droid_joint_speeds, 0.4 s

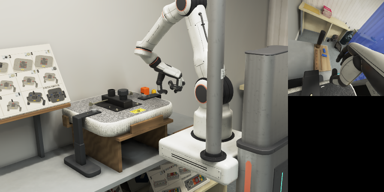R joints 9 16 112 -65 85 110, 497 -221 271, 5 -8 -100, -54 -84 5, 18, tips 24 39 155, 24 94 157, 9 62 105, -14 57 93, -31 55 84. Torso joints 542. Base. Camera -692 1026 748, 72 -64 -27, -67 -74 -3

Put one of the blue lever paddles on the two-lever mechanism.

[0.41, 0.39, -0.18, 0.04, -0.18, 0.26, 0.87, 0.000, 0.000, 0.000, 0.000, 0.000, 0.000, 0.000, 0.000, 0.000, 0.000, 0.000, 0.000, 0.000, 0.000, 0.000, 0.000, 0.000, 0.000, 0.000]
